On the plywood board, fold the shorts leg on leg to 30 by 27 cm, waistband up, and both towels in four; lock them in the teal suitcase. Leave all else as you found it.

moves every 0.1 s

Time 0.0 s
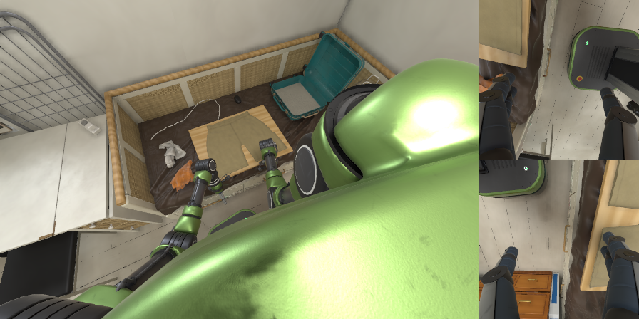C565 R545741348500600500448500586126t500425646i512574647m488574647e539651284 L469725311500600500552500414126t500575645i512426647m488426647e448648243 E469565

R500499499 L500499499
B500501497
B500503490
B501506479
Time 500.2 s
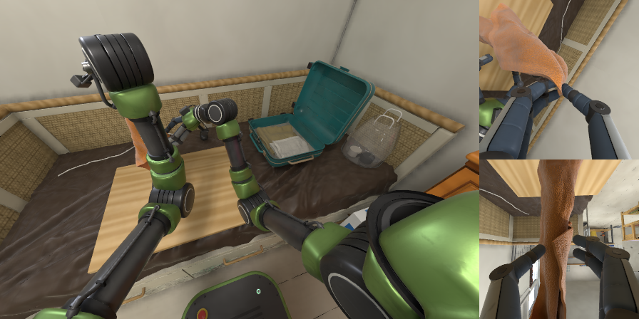C546 R436589364417549474533506406041t500470645i512529646m488528646e516631317 L423545364463569562441431542000t500509646i512493647m488495647e454604309 E482546

hold
Rt500504500i500496500m500497500
Rt500505500i500495500m500496500
Rt500505500m500496500
Rt500505500i500495500m500496500
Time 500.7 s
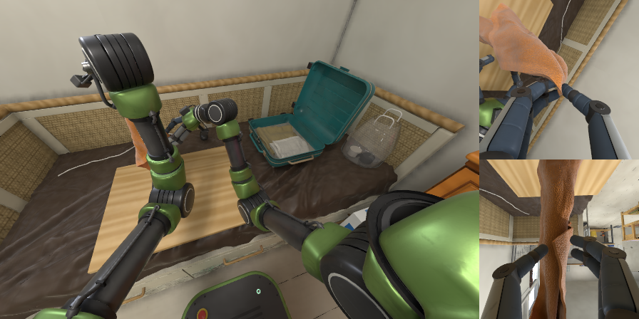C546 R436589364417549474533507406033t500475645i512525646m488525646e516631317 L423545364463569562441431542000t500509646i512493647m488495647e454604309 E482546

Rt500505500i500495500m500496500
Rt500505500m500496500
Rt500505500i500495500m500496500
Rt500505500i500495500m500496500
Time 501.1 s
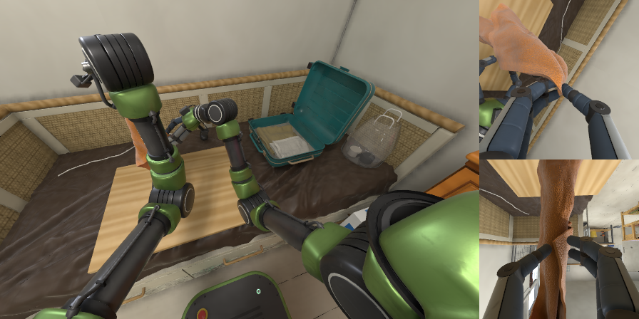C546 R436589364417549474533507406022t500481645i512519646m488520646e516631317 L423545364463569562441431542000t500509646i512493647m488495647e454604309 E482546

Rt500505500m500496500
Rt500505500i500495500m500496500
Rt500505500i500495500m500496500
Rt500505500m500496500
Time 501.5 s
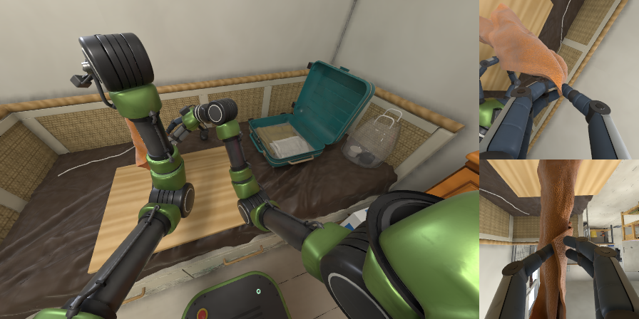C546 R436589364417549474533507406011t500487645i512514646m488516646e516631317 L423545364463569562441431542000t500509646i512493647m488495647e454604309 E482546

Rt500505500i500495500m500496500
Rt500505500i500495500m500496500
Rt500505500i500495500m500496500
Rt500505500i500495500m500496500
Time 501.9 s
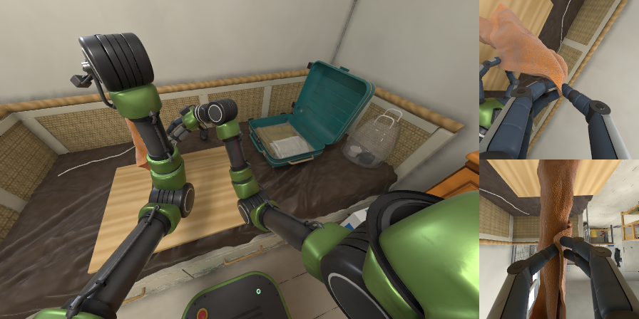C546 R436589364417549474533507406001t500492646i512509647m488512646e516631317 L423545364463569562441431542000t500509646i512493647m488495647e454604309 E482546

Rt500505500i500495500m500496500
Rt500506499i500494499m500495500
Rt500502499i500493499m500495500
Ri500496499m500494500
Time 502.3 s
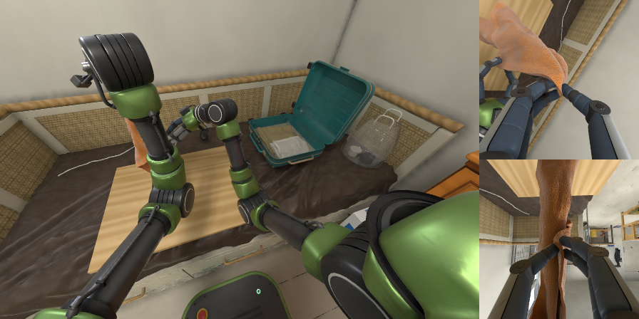C546 R436589364417549474533507406000t500492647i512508648m488510648e516631317 L423545364463569562441431542000t500509646i512493647m488495647e454604309 E482546

Rm500493499
Rm500493499
Rm500492499
Rt500513494i500489495m500490495
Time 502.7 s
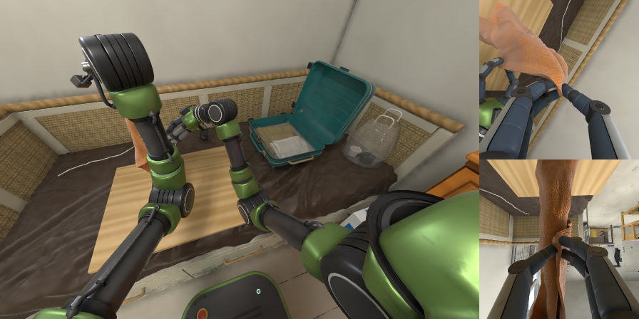C546 R436589364417549474533507406000t500491647i512508648m488506648e516631317 L423545364463569562441431542000t500509646i512493647m488495647e454604309 E482546

Rt500524487i500480490m500482490
Rt500532480i500474486m500476485
hold
hold
Ri500477487m500477487
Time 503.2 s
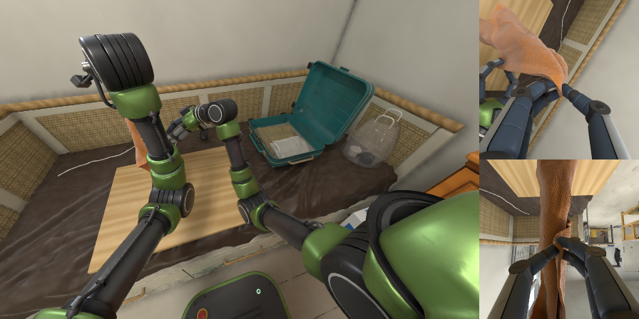C546 R436589364417549474533507406000t500494645i512504647m488505647e516631317 L423545364463569562441431542000t500509646i512493647m488495647e454604309 E482546

hold
hold
hold
hold
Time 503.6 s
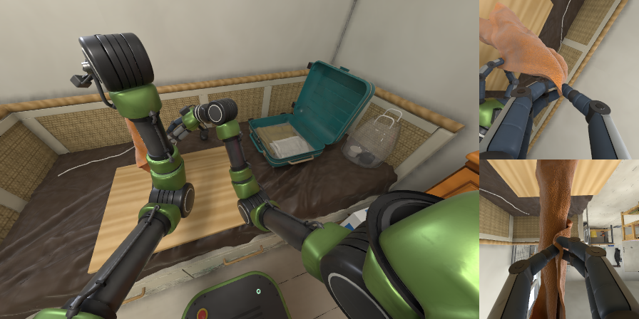C546 R436589364417549474533507406000t500494645i512504647m488505647e516631317 L423545364463569562441431542000t500509646i512493647m488495647e454604309 E482546

hold
hold
hold
hold
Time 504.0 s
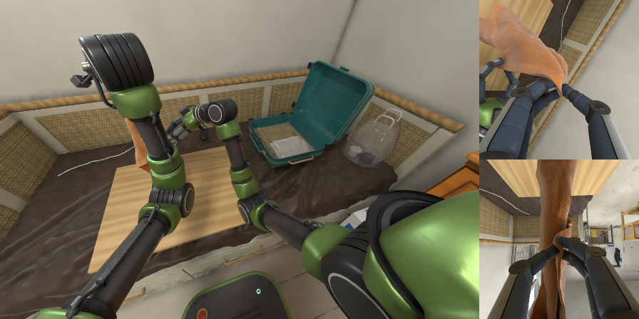C546 R436589364417549474533507406000t500494645i512504647m488505647e516631317 L423545364463569562441431542000t500509646i512493647m488495647e454604309 E482546

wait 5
R508496502501502499500
R515491506502505499500
R523486509503508498500
R527483510504509498500
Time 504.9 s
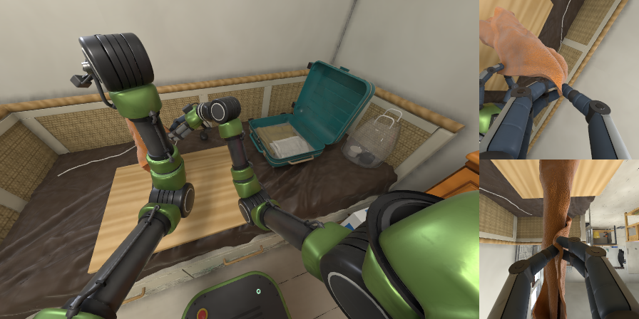C546 R439588366417550477531507405000t500494645i512504647m488505647e517630318 L423545364463569562441431542000t500509646i512493647m488495647e454604309 E482546

R530480511505511497500
R531477512505512497500
R531474511506513497500
R531471511506514496500
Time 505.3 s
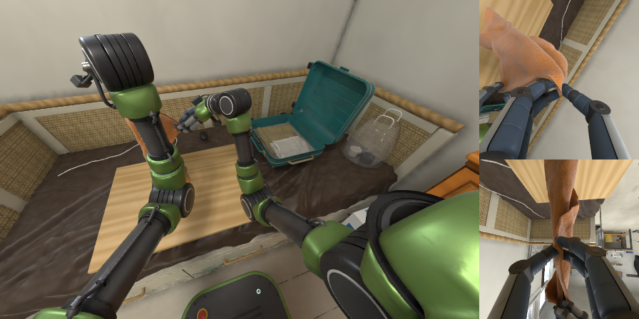C546 R449581370416554492518512402000t500494645i512504647m488505647e518628321 L423545364463569562441431542000t500509646i512493647m488495647e454604309 E482546

R530467510507516495500
R529464510507518494500
R527461508508520494500
R524459507509520494500
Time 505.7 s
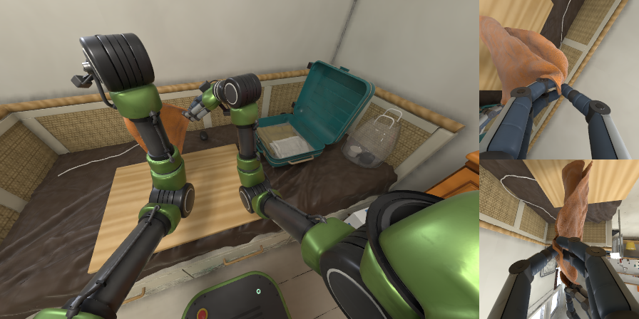C546 R458570374420558512500520402000t500494645i512504647m488505647e516622325 L424545364463569562441431542000t500509646i512493647m488495647e454604309 E482546

R520459505509520494500t500528482
R515460504508520494500
R511462502508519493500
R508464501507518493500
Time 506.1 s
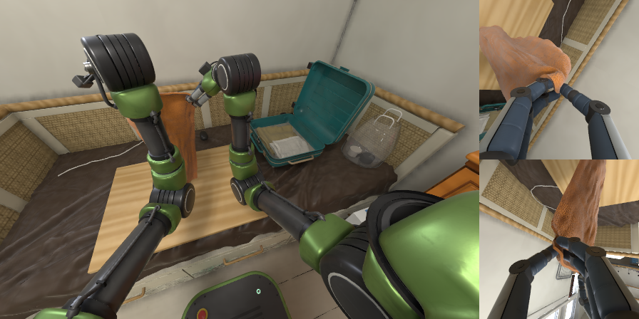C546 R464557377428561534481529406000t500494645i512504647m488506647e508613328 L424545364463569562441431542000t500508646i512493647m488495647e454604309 E482546

R506466500507517494500
R505468499506516495500
R504471499505515495500
R504475499505513496500
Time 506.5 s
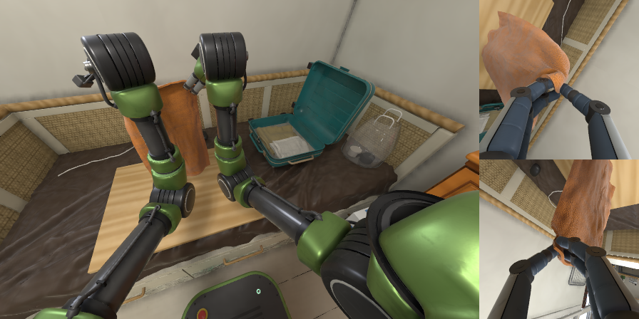C546 R465548377439563549467537413000t500495645i512504646m488508648e498604326 L424545364463569563441431542000t500508646i512493647m488495647e454604309 E482546

R504482500
R504490500502505498500
hold
hold
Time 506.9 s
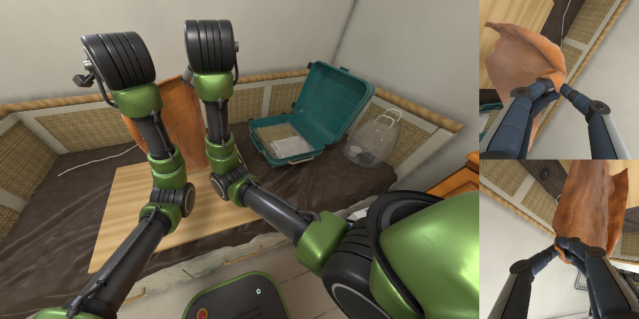C546 R465544377445563555463540416000t500495645i512504646m488509648e494601325 L424545364464569563441431542000t500508646i512493647m488495647e454603309 E482546

hold
hold
hold
hold
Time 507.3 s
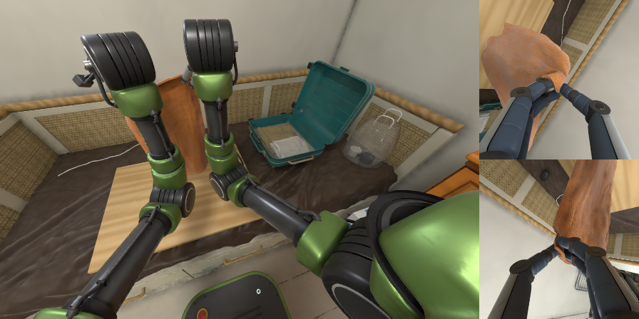C546 R465544377445563555463540416000t500495645i512504646m488509648e494601325 L424545364464569563441431542000t500508646i512493647m488495647e454603309 E482546

hold
L500499499500500500500
hold
hold
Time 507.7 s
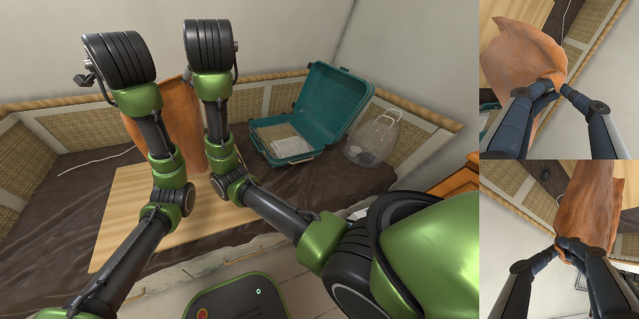C546 R465544377445563555463540417000t500495645i512504646m488508648e494601325 L425545364464569563440431542000t500508646i512493647m488495647e455603310 E482546

hold
hold
hold
L496501497t500474484i500520489m500518490
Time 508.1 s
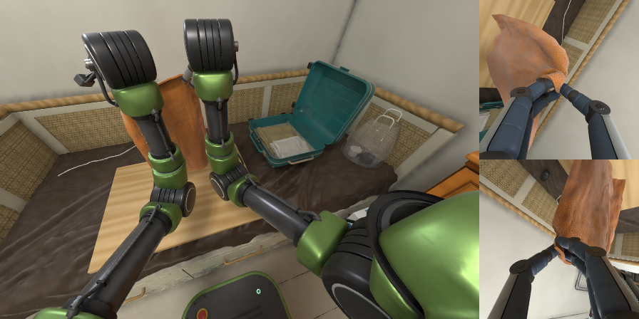C546 R465544377445563555462540417000t500495645i512504646m488508648e494601325 L425545364464569563440431542000t500508646i512493647m488495647e455603310 E482546

L495502497500500502500t500494494i500503496m500500497
L494502497t500515499i500484499m500482500
Lt500522500i500479500m500477501
R502498500 Lt500525501i500478499m500477501
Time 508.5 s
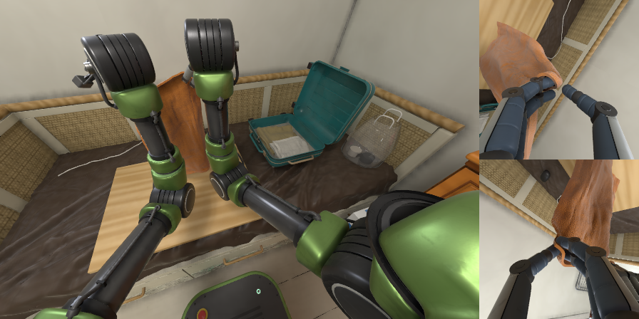C546 R466543377446563555462540417000t500495645i512504646m488507648e495601325 L424545364463569563441431541019t500518645i512482647m488483646e454604309 E482546

L499500498t500513500i500483499m500487500
Lt500504500i500494500m500495500
Li500500501m500499500
L500500498i500503501
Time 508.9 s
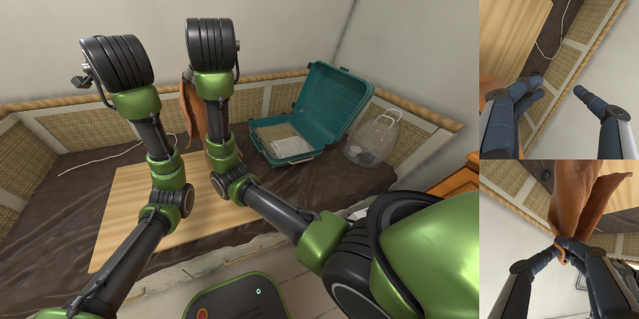C546 R466543377446563555462540417000t500495645i512504646m488507648e495601325 L423545364463569563441430542045t500531645i512468646m488471647e454604309 E482546

L499502498
L498503496t500499500
L496505494
L496505494
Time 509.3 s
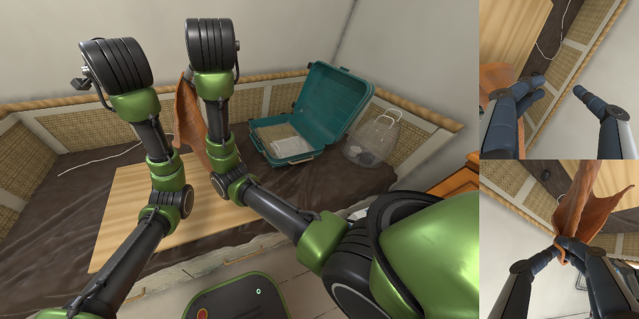C546 R466543377445563555462540417000t500495645i512504647m488507648e495601325 L423546363463569563441430542043t500530645i512471647m488471647e453605309 E482546

hold
hold
hold
L500499499
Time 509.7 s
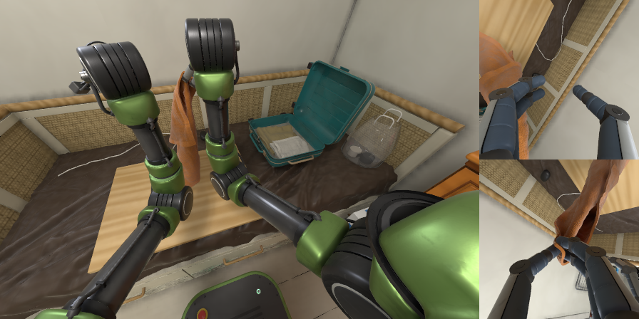C546 R466543377445563555462540417000t500495645i512504646m488507648e495601325 L422548362463569563441430542042t500530645i512471647m488471647e453606308 E482546

hold
hold
hold
hold
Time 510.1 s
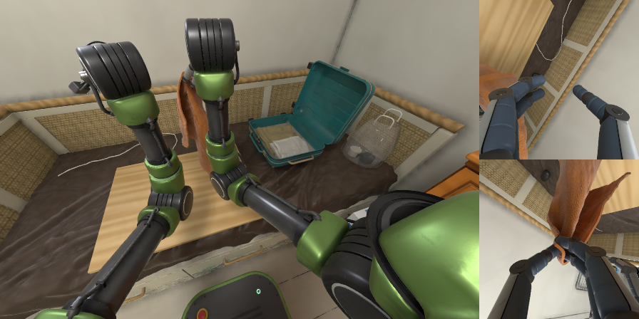C546 R466543377446563555462540417000t500495645i512504646m488507648e495601325 L422548362463569563441430542042t500530645i512471647m488471647e452606308 E482546

hold
hold
hold
L497508495499501497500
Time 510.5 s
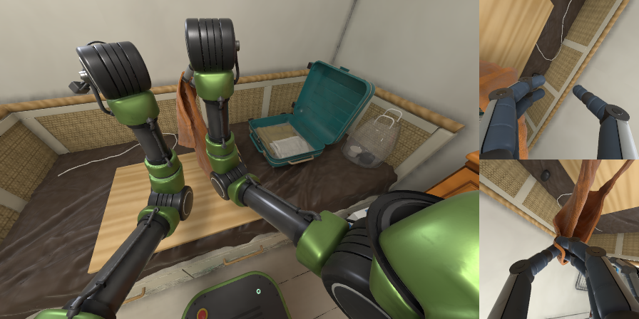C546 R466543377445563555462540417000t500495645i512504647m488507648e495601325 L422548362463569563441430542042t500530645i512471647m488471647e452606308 E482546

L493518490498502494500
L489528486498504490500
L488535484498504488500
L488540484498505486500
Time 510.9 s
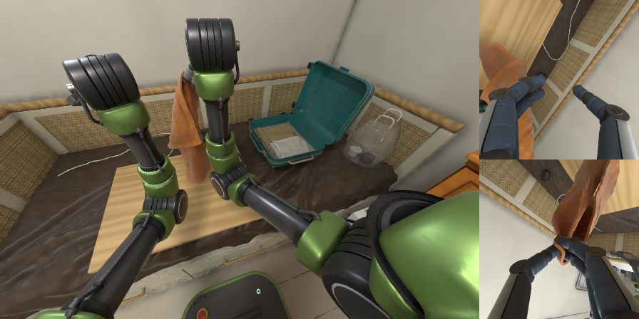C546 R466543377445563555462540417000t500495645i512504647m488507648e495601325 L419555359471572563437436545042t500530645i512471647m488471647e447611306 E482546

L490544485497506485500
L493548487497507484500
L496552489497508483500
L499555492497509483500
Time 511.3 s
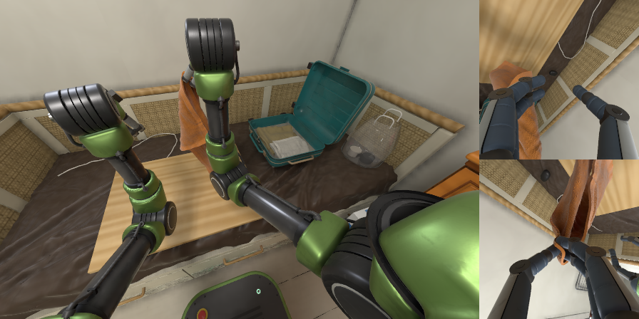C546 R466543377445563555462540417000t500495645i512504646m488507648e495601325 L417570355488578562431449551042t500530645i512471647m488471647e438621299 E482546

L501558493497510483500
L502560495497511482500
L503562495498511482500
L504563497498511482500
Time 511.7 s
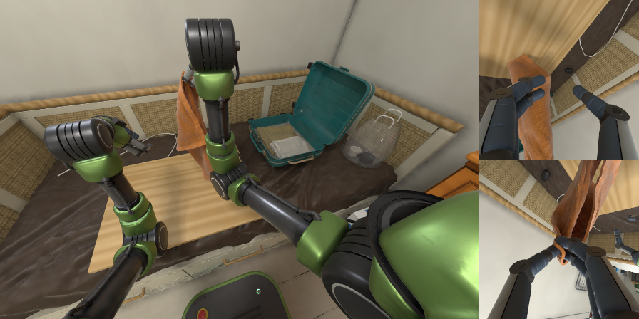C546 R466543377445563555462540417000t500495645i512504646m488507648e495601325 L418587354508580560429462559042t500530645i512471647m488471647e431634287 E482546

L505563498498511483500
L505561499498511483500
L505559500498510484500
L505555501499510486500
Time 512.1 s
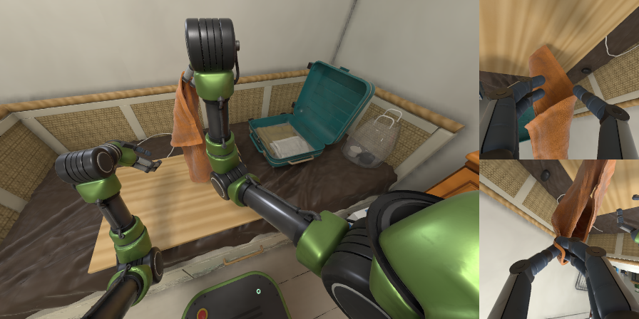C546 R466543377445563555462540417000t500495645i512504646m488507648e495601325 L420607353530577556431477568042t500530645i512471647m488471647e429645271 E482546

L505553501499509488500
L506549501499509490500
L506545502499508491500
L506540502499507492500
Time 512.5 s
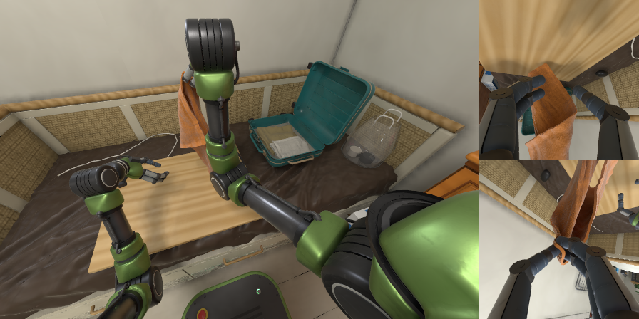C546 R466543377446563555462540417000t500495645i512504646m488507648e495601325 L421624354545573551436487576042t500530645i512471647m488471647e430651260 E482546

L506534502500506493500
L504523501500504495500
L502512500
L501504499500501499500
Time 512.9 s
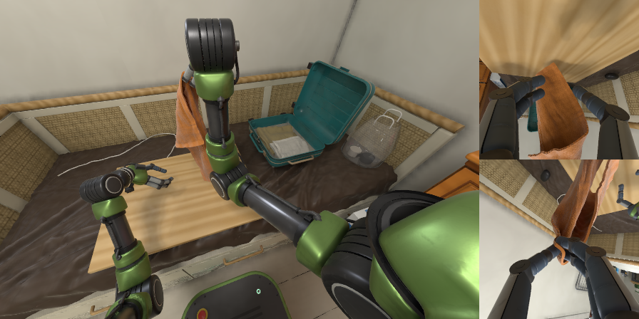C546 R466543377446563555462540417000t500495645i512504646m488507648e495601325 L423635354554569547440493580042t500530645i512471647m488471647e432653255 E482546

hold
hold
hold
hold
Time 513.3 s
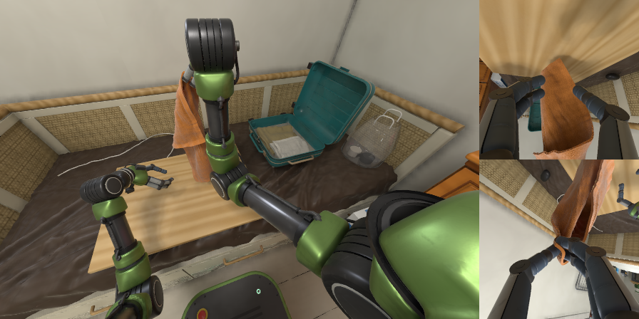C546 R466543377446563555462540417000t500495645i512504646m488507648e495601325 L423635354555569547440493580042t500530645i512471647m488471647e432653255 E482546

hold
L501499500
L501499501
hold
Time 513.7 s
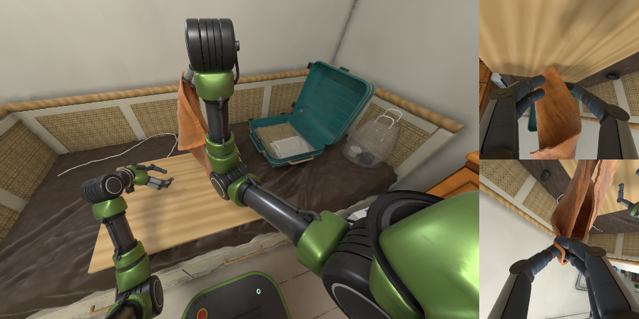C546 R466543377446563555462540417000t500495645i512504646m488507648e495601325 L423635354555569547440493580042t500530645i512471647m488471647e432653255 E482546

L501499500
hold
hold
hold
